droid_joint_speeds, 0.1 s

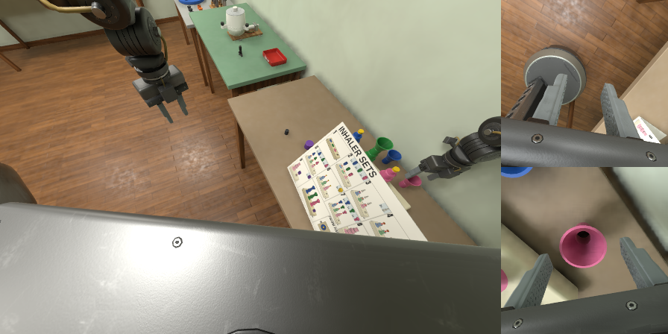R joints 89 64 -124 66 -58 13 -85, 460 -648 929, 0 -1 -100, 0 -100 1, 78. L joints 122 36 -117 118 -72 20 34, 471 261 1171, 0 0 -100, 71 -71 0, 40. Torso joints 862. Camera 115 6 1539, 47 4 -88, 9 -100 0

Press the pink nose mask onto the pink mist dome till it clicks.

[0.00, 0.00, 0.00, 0.00, 0.00, 0.00, 0.00, 0.29, 0.00, 0.00, 0.00, 0.00, 0.00, 0.00, 0.00, 0.64, 0.000]
